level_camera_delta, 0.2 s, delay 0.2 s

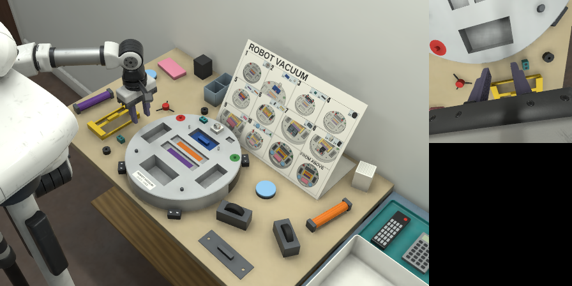R -225 1003 1090, 0 100 1, -72 1 -70, 36. Base. Camera 1906, 0 72 70, 100 0 0

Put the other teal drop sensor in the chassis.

R431536492499500501500 B500500500
